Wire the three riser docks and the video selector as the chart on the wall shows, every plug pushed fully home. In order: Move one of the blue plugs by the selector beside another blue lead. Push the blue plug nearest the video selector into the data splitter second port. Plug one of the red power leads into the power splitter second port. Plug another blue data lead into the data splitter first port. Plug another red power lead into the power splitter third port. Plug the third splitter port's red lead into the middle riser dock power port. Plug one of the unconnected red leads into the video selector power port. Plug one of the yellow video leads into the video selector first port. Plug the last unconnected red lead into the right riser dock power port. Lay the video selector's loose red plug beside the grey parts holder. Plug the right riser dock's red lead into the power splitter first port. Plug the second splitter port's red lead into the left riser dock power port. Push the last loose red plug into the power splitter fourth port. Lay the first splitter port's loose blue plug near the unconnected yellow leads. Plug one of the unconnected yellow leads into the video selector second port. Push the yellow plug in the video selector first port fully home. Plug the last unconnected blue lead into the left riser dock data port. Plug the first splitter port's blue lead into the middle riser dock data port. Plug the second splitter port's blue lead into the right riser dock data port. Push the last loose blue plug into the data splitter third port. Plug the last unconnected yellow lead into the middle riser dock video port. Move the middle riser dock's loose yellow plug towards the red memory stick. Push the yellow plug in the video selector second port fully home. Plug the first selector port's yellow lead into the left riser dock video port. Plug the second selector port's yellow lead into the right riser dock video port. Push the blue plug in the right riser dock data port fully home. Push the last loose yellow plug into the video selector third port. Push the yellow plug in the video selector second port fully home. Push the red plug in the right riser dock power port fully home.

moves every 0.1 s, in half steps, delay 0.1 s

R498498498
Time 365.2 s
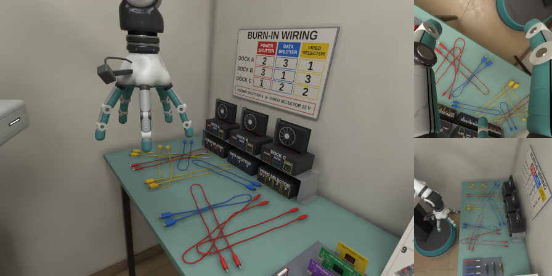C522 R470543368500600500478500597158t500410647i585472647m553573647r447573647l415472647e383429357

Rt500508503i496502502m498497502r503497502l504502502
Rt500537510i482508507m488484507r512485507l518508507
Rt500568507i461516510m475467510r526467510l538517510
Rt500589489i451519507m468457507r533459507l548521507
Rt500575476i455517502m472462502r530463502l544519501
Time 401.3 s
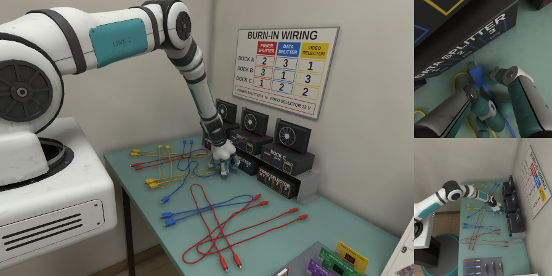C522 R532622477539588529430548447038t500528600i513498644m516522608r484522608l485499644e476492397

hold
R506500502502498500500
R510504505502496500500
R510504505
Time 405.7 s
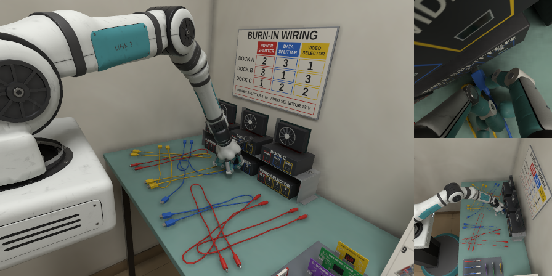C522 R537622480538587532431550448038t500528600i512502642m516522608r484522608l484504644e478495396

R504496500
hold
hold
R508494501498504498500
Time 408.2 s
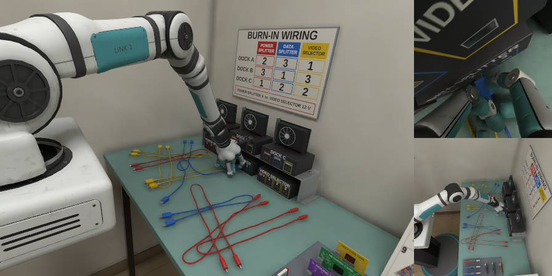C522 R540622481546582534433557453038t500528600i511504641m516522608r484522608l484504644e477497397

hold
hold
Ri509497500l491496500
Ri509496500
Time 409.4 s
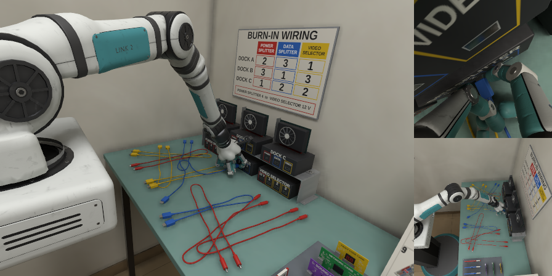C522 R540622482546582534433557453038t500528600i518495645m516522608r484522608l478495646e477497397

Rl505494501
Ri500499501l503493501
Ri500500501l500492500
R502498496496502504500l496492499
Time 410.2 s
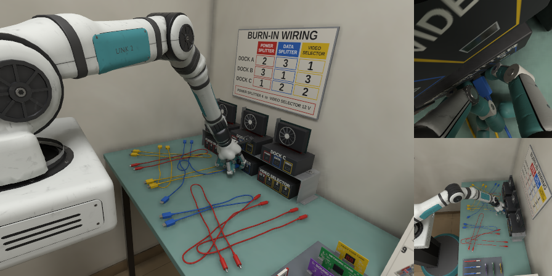C522 R540622481542586529429551452038t500528600i518495646m516522608r484522608l477490645e477498398

R483498489l497504503
R483496485l504505501
R483496485l507503499
R485498485i500500501l506501499
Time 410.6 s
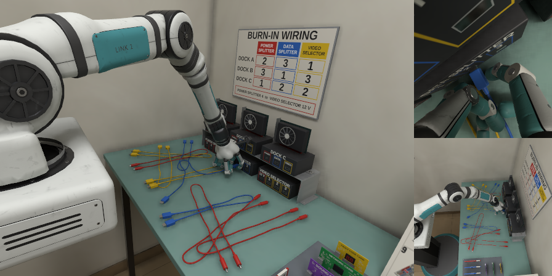C522 R536622479540587528428549451038t500528600i518495646m516522608r484522608l473492648e476495397

R487498487l504501499
R491498491
Rl501500500
hold
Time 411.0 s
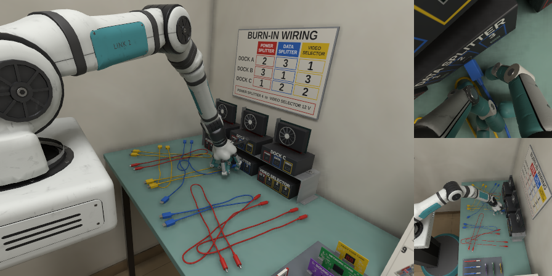C522 R534622478540587528428549451038t500528600i518495647m516522608r484522608l478493647e476494397

hold
Ri490503499l509503500
hold
Ri489503497l509503500
Ri492502497l511504497
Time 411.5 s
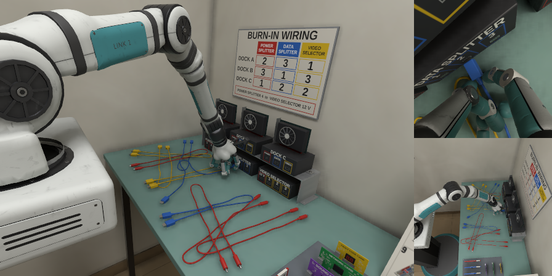C522 R534622478540587528428549451038t500528600i509497646m516522608r484522608l486496647e476494397

Ri494502497l512504496
Ri492502496l513503495
Ri488503494l515503493
Ri484503492l517503490
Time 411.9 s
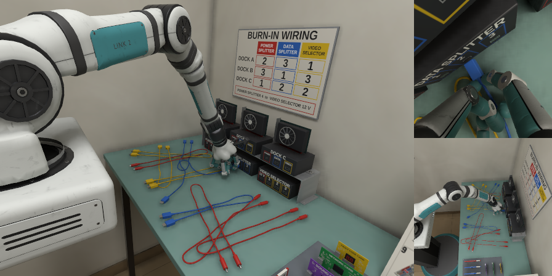C522 R534622478540587528428549450038t500528600i508499646m516522608r484522608l490498648e476494397

Ri482502489l520503487
Ri480501487l520502487
Ri481500488l521501487
hold
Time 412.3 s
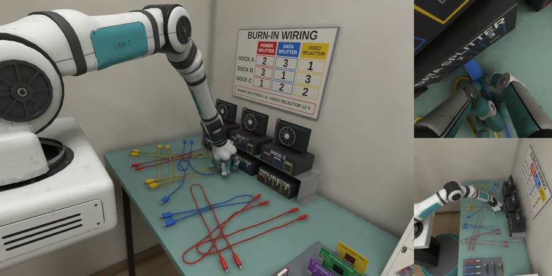C522 R534623478540587528428549450038t500528600i507499646m516522608r484522608l490498648e476494397

hold
R504496500
R508494501
R510490503i496500497l508500495
R513490507i494498495l511499493
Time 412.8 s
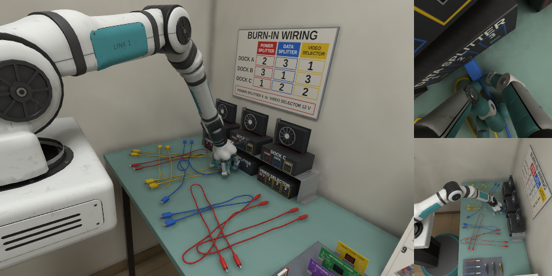C522 R534622478540587527428548450038t500528600i507500646m516522608r484522608l490500647e476494397

R515492509i493494495l514496492
R517492509i489490494l519492489
R519492509i486490493l521492487
R519490511i483491493l522493487
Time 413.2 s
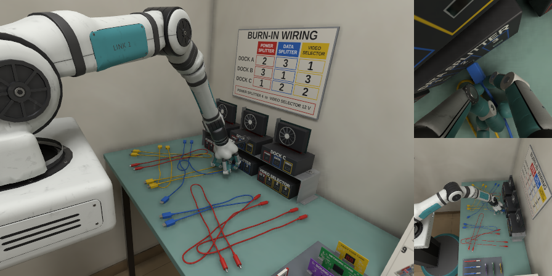C522 R536622479540588527428548450038t500528600i509502644m516522608r484522608l491503645e477496397

R515492509
Ri495495500
Ri493492500
hold
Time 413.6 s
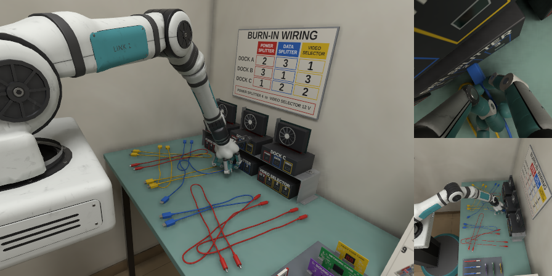C522 R536622479540588527428548450038t500528600i508505644m516522608r484522608l491504645e477496397

R510492503
R504492500
R496494494l517494491
R496494494
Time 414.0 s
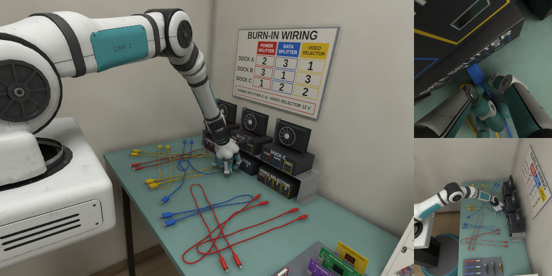C522 R536622479540588527428548450038t500528600i508503646m516522608r484522608l491503646e476495397

R500494498502500500500
hold
Ri493494498
Ri507497501l498498499
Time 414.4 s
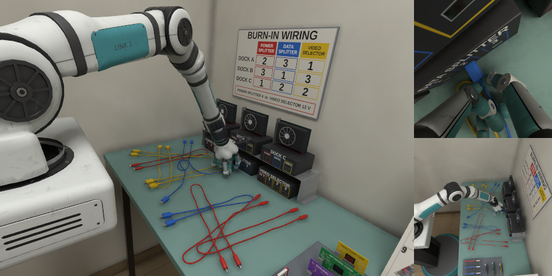C522 R536622478540588527428548450038t500528600i508500647m516522608r484522608l490500646e476495397

Ri509497501l491497501
Ri509497501l491498501
Ri509498500l491497500
R500496498i509497500l491497500
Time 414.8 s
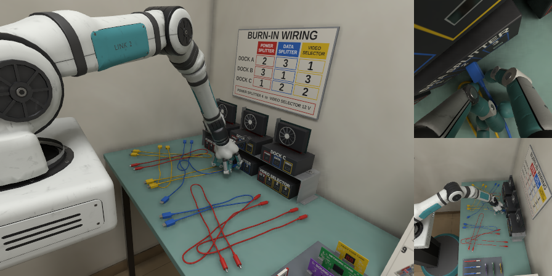C522 R536622479540587528428548451038t500528600i517497647m516522608r484522608l482498647e476495397

Ri508497500l492496500
Ri504497500l496496500
Ri501497500l500497500
hold
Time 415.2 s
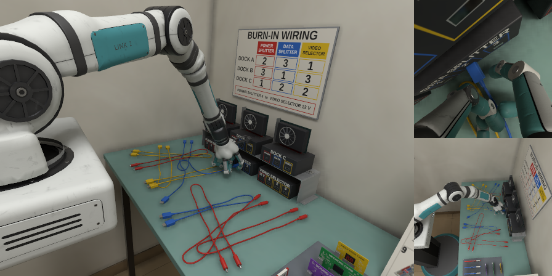C522 R536622479540587528428549451038t500528600i523493647m516522608r484522608l476493646e476495397

hold
R487476489
R470454476500502500500
R447442462500510500500
R430442451500520500500
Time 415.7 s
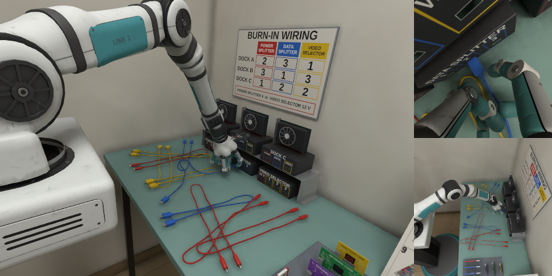C522 R531615476540587527427549452038t500528600i523493647m516522608r484522608l477493646e473484395

R424450450500534500500
R424462450500546500500
R428472454498554500500
R434476457498556500500
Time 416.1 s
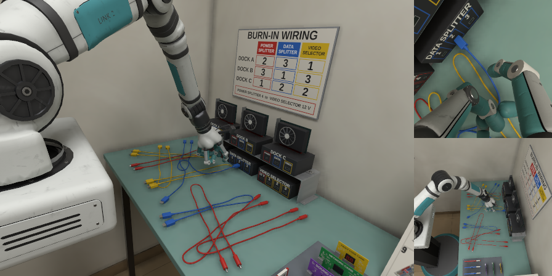C522 R515606465547587516417549474038t500528600i523493647m516522608r484522608l477493646e462472394

R437476459498554500500
R435474459498554502500
R435470459500556502500
R437466459500556500500
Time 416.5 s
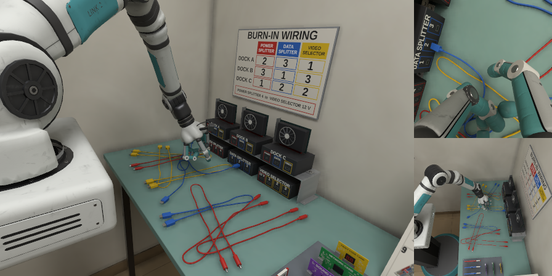C522 R501600456549587496413549509038t500528600i523493647m516522608r484522608l477493646e453468394

R439464459498556500500
R439464461498554502500
R443474462498550502500
R451488466498544502500
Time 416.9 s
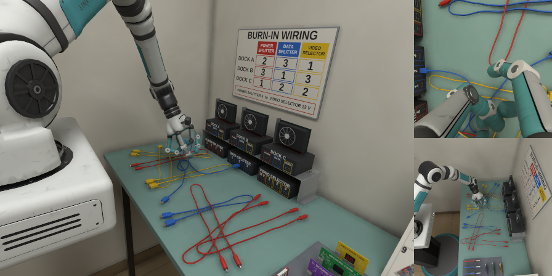C522 R488593447543587477424549543038t500528600i523493647m516522608r484522608l477493646e448464392

R464506473498534502500
R474518482498524500500
R485514489500512500500
hold
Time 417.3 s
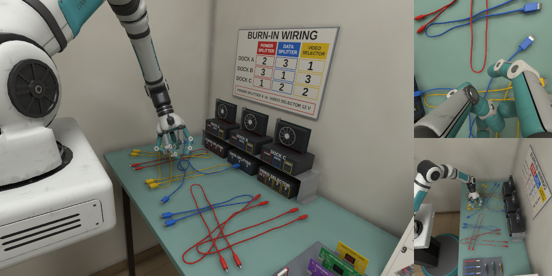C522 R480595443537587467435549558038t500528600i523493647m516522608r484522608l477493646e447465394

hold
hold
hold
B506504500
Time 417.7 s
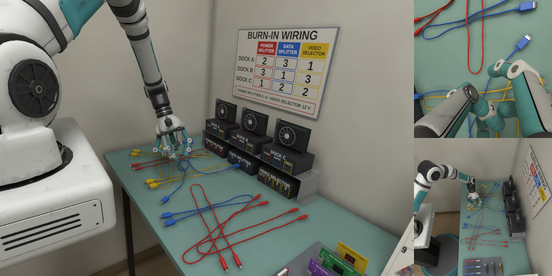C522 R480595442537587468435549559038t500528600i523493647m516522608r484522608l477493646e447465393

B516510500
B527517501
B536523501
B542527500
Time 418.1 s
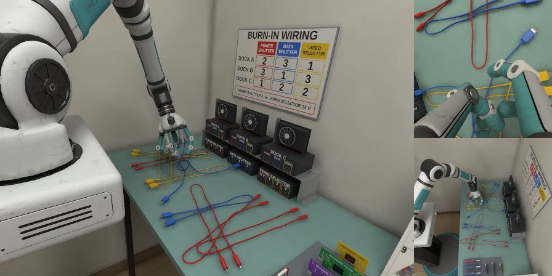C522 R483595451537587468435549558038t500528600i523493647m516522608r484522608l477493646e451466405

B544528500
B543527501
B539525501
B533521501
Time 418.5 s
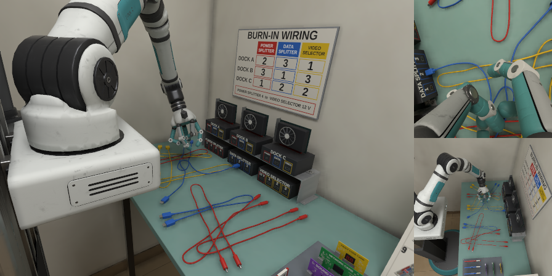C522 R493595473536587468435549558038t500528600i523493647m516522608r484522608l477493646e460465426

R498496494500500500500 B524515500
B513508500
hold
hold
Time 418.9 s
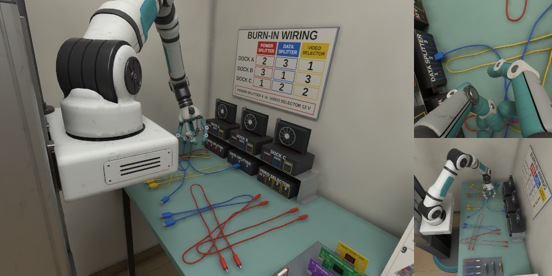C522 R497595482536587467435549558038t500528600i523493647m516522608r484522608l477493646e463465433

hold
R502500502
hold
hold
